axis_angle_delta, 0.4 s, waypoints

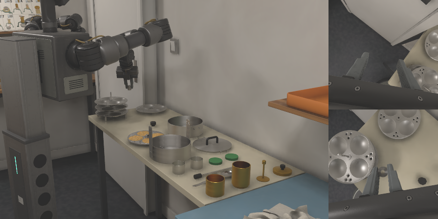R 506 15 1002, 35 29 -89, 64 -77 1, 18. L 539 395 1077, 42 6 -91, 14 -99 0, 60. Base. Camera -838 -1536 1455, 69 67 -28, 69 -72 -1

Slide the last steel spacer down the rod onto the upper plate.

right position: 0.0 0.6 0.0; rotation: 0.48 0.13 0.87 1.1; gripper: 0.0
left position: 0.0 -0.1 0.0; rotation: 0.25 -0.77 -0.59 0.1
base: 0.0 0.0 0.0
